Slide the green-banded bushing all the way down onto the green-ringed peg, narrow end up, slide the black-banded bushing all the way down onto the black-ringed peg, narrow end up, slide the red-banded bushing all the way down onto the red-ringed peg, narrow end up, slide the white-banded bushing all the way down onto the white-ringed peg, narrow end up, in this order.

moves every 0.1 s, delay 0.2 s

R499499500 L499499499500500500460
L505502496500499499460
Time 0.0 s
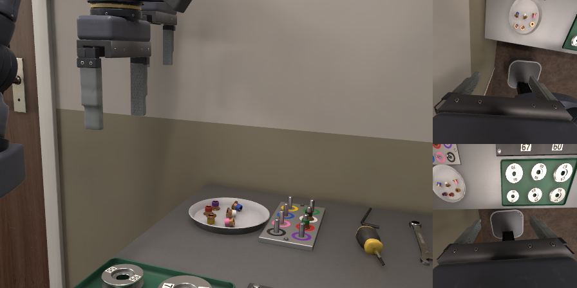C513 R468524392500600500473500404110e401442358 L469510478500600500473500404110e395431496

L514506490500498498460
R499500499 L526512483499497497500
L536518477499496495460
L542523474499495495460
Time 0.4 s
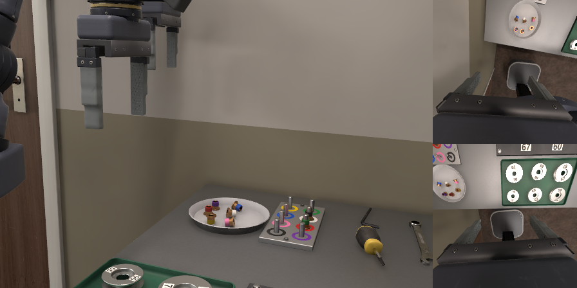C513 R468524392500600500473500404110e401442359 L475512474502600499476500403092e401432495

L543524473499495495460
L543525474499495495463
L543526473499495494500
L542527474499495494500
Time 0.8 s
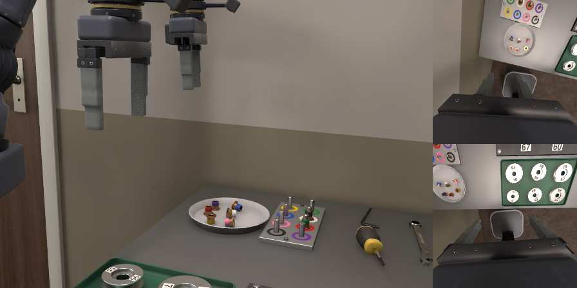C513 R468524392500600500473500404110e401442358 L493522463508600499483500402034e418437488

L542527474499495495500
L541529475499495495500
L540529475500496495500
L540531475500496495500
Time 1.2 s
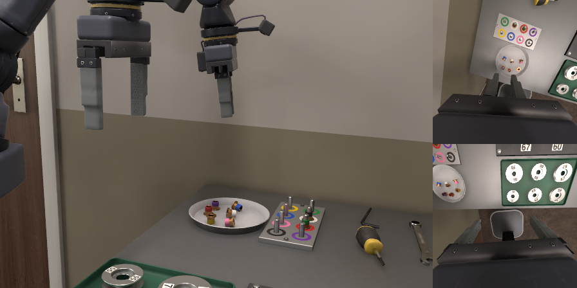C513 R468524392500600500473500404110e401442358 L510534453515599498490500401026e434446479

L541532475500496495500
L540534476499496495500
L538535477499496495500
L536538479500496495500
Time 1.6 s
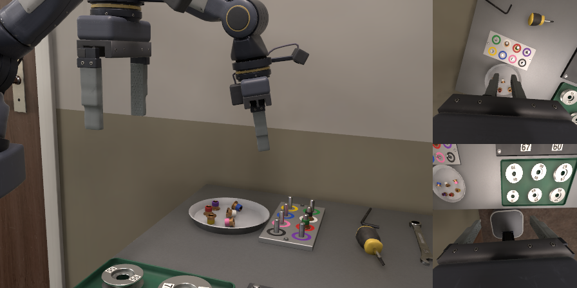C513 R468524392500600500473500404110e401442358 L527548443520598499495500400026e447459469

L532540480500496496500
L525539484500497497500
L515533491
L507522496500500498500
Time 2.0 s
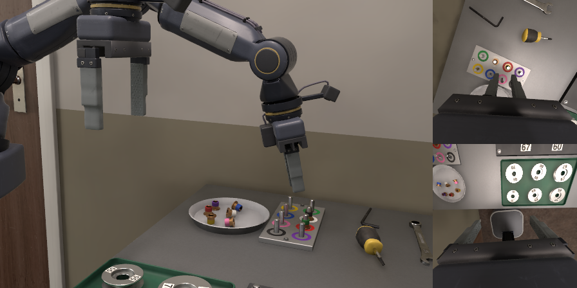C513 R468524392500600500473500404110e401442358 L540564434524597500500500400026e457478459

L502509499
hold
hold
hold
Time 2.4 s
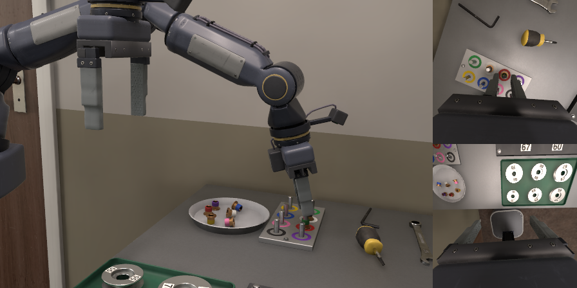C513 R468524392500600500473500404110e401442358 L543570433526597500500500400026e459482458

hold
hold
L498498500
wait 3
L499504500
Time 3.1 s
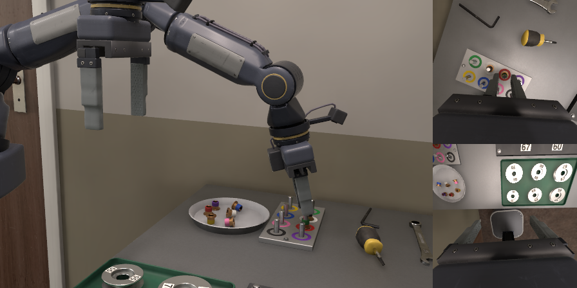C513 R468524392500600500473500404110e401442358 L542570434526597500500500400026e459482458

L499510500
L499514500
L499512500
L499507500
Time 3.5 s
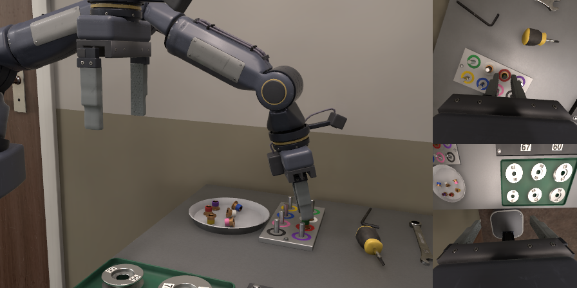C513 R468524392500600500473500404110e401442358 L542573433526597500500500400026e460484458

hold
L499499500
L499499500500499500474
hold
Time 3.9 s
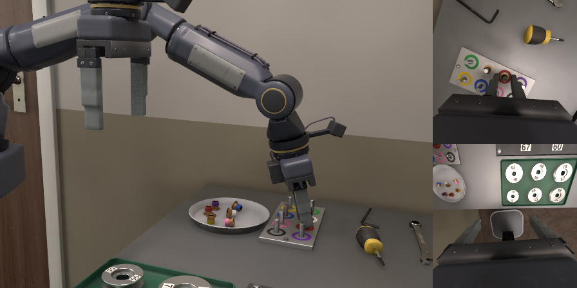C513 R468524392500600500473500404110e401442358 L543576433526597500500500400026e460485457

L499499500500500500500
hold
hold
hold
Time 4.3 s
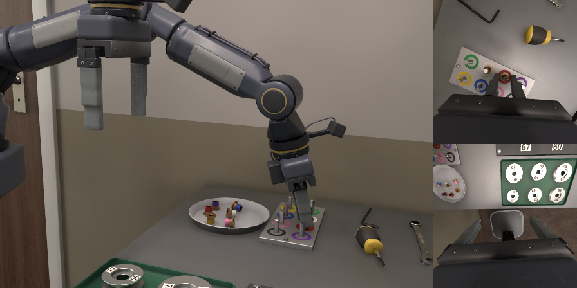C513 R468524392500600500473500404110e401442358 L543576434526597500501500400014e460486457

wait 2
L498491500
L498483500
L499478500
L499480502
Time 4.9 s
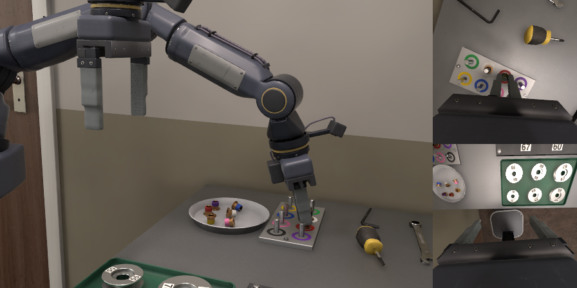C513 R468524392500600500473500404110e401442358 L543573434526597500501500400013e459484458

L503483511
L507488523
L512494537
L513500541
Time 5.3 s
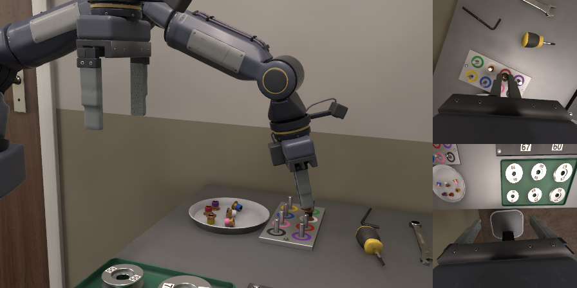C513 R468524392500600500473500404110e401442358 L544566436526597500501500400013e459481461

L511505536
L508508525
L503506513
hold
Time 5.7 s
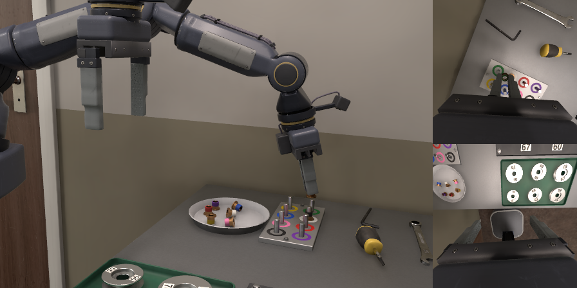C513 R468524392500600500473500404110e401442358 L549567451525597500501500400013e461486467

hold
hold
L499499499
L499500499
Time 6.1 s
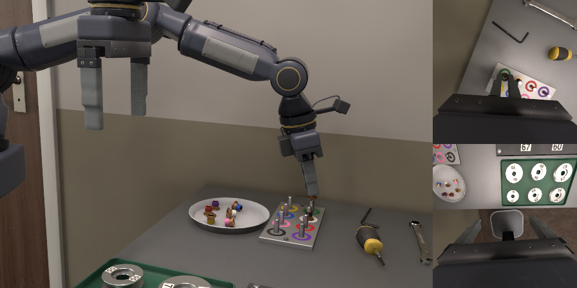C513 R468524392500600500473500404110e401442358 L549568453526597500501500400013e461486468

L499501499
L499502500
L499504500
L499504500
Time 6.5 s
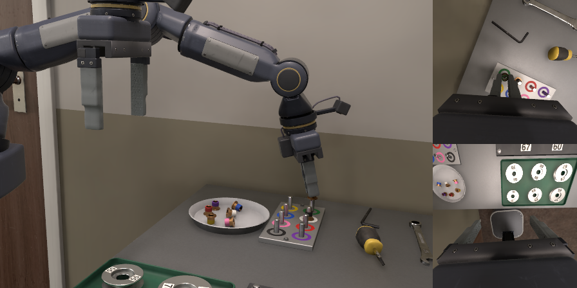C513 R468524392500600500473500404110e401442358 L550569453526597500501500400013e461487468

L499504499
L499504499
L499505499
L499505499
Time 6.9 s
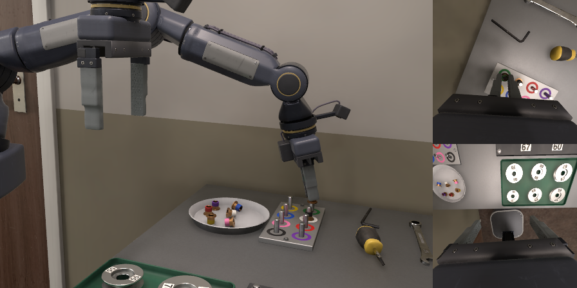C513 R468524392500600500473500404110e401442358 L550571453526597500501500400013e462488468

L499505499
L499505499
L499505499
L499504500
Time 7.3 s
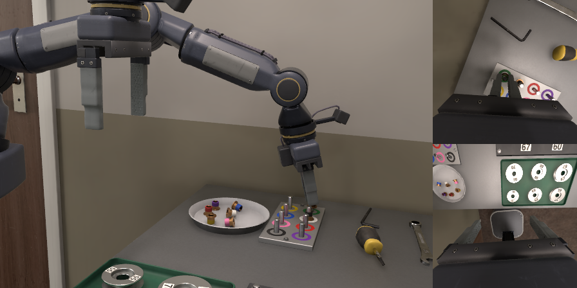C513 R468524392500600500473500404110e401442358 L550574453526597500501500400013e462490468

L499504500
hold
hold
hold
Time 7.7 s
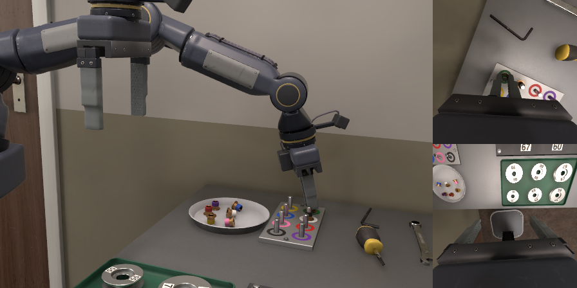C513 R468524392500600500473500404110e401442358 L550576453526597500501500400013e462491468

L498500499500500500513
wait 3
L499498500
hold
hold
